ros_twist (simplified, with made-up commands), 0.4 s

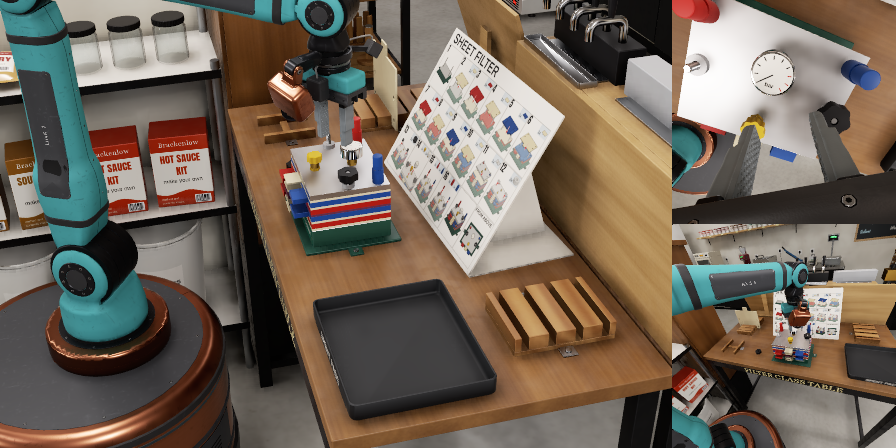R 465 -346 185, 0 0 -100, 40 -92 0, 43. Camera -73 -1692 897, 31 79 -52, 92 -39 -4

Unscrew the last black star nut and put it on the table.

twist: {linear: {x: -0.002, y: -0.091, z: -0.060}, angular: {x: 0.01, y: 0.00, z: -1.68}}
gripper: {position: 0.043}
